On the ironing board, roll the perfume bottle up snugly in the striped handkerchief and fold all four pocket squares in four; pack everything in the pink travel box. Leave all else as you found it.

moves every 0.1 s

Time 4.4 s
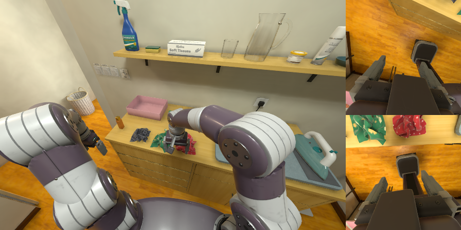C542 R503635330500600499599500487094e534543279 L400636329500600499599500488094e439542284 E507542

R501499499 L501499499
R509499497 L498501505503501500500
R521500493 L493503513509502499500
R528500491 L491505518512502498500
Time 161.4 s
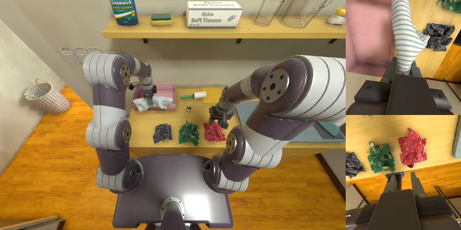C558 R556643326500600500600500499040e549532281 L464647371501600502499502400037e457549313 E500557

L494500531505500500500
L494500529505500500500
L495500528505499500500
L496500527504499500500
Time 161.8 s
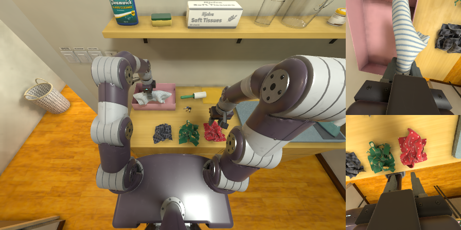C558 R556643326500600500600500499040e549532281 L462648384501600508500508400037e456554319 E500557

L496501527504500501500
L497502526505500501500
L498503524505500500500
L499506524505500500500
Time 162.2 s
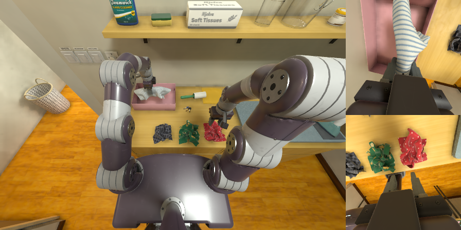C558 R556643326500600500600500499040e549532281 L461649395500599514500514401037e456561324 E500557

L499510525505500500500
L500515524506500500500
L500520523506500500500
L500523519505500500500
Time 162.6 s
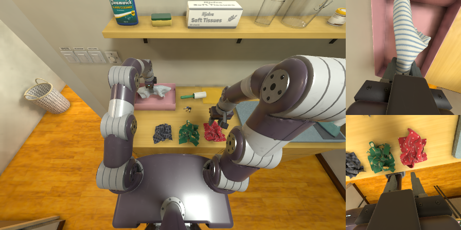C558 R556643325500600500600500499040e549532281 L461657406500598521500521402037e456570331 E500557

L500525514505500500500
L500527509
L500529505
L500528503
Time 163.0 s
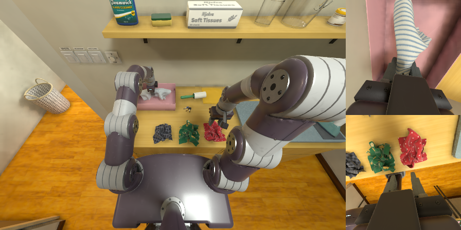C558 R556643325500600500600500499040e549532281 L461670410500597524500524403036e457579335 E500557

L500526501
L500519498500500500500
L500513494498500500500
L500509492497500500500
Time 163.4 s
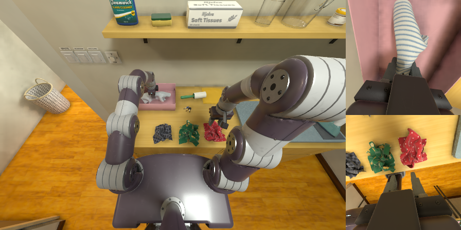C558 R556643325500600500600500499040e549532281 L461678409500598522500522402036e457585337 E500557

L500508490497500500500
L500507489497500500500
L500506489497500500500
L500506489496500499500
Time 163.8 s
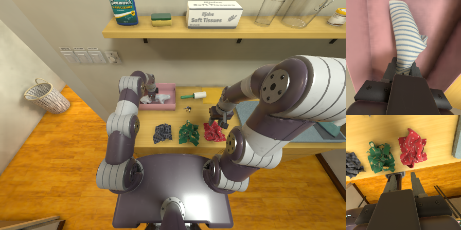C558 R556643325500600500600500499040e549532281 L461681405500598517500517402036e457586338 E500557

L500505489496500499500
L499505489495500500500
L499505488495500500500
L500505488495500500500
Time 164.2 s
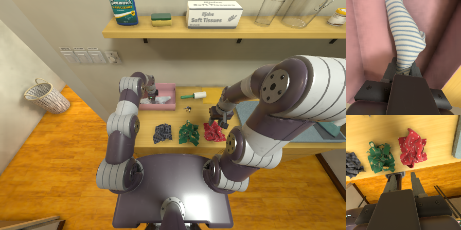C558 R556643325500600500600500499040e549532281 L461684401500599510500510401036e457587338 E500557

L500504489496500500500
L500503489496500500500
L500503490497500500500
L500503491497500500500
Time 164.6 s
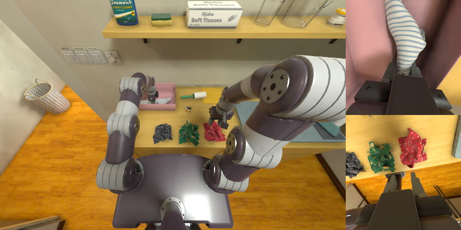C558 R556643325500600500600500499040e549532281 L461686397500600505500505400036e457587338 E500557

L500503491497500500500
L500503491496500500500
L500504491
L500503493498500500500
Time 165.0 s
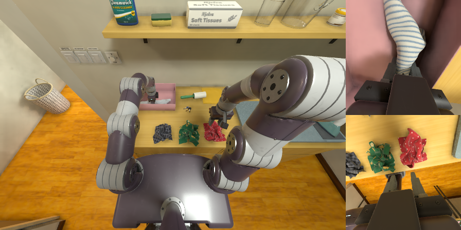C558 R556643326500600500600500499040e549532281 L461687395500600501500501400036e457588338 E500557

hold
hold
hold
L499503497499500500514
L499502497499500500516
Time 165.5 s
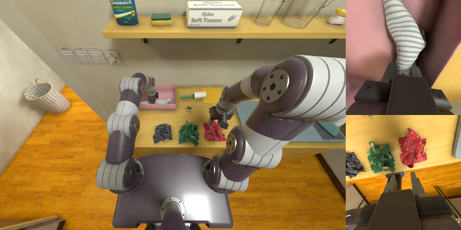C558 R556643326500600500600500499040e549532281 L461687394500600500500500400049e457588338 E500557

hold
L500497499
L500491499
L500483499
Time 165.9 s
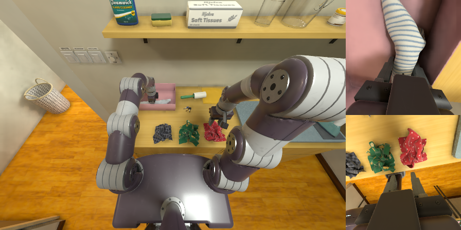C558 R556643325500600500600500499040e549532281 L461686394500600500500500400052e457587338 E500557

L500473499
L500466499
L500465499
L500468499500499500500
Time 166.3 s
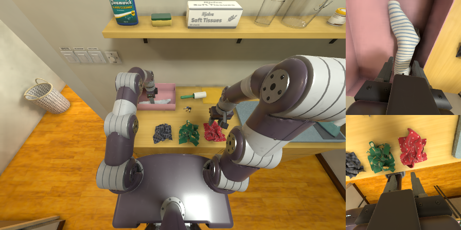C558 R556643326500600500600500499040e549532281 L461674394500600500500500400052e456579335 E500557

R499499499 L499474497500492500500
R498500500 L497480493499485500500
R497501500 L495483488499482500500
R495501501 L493483484500482500500
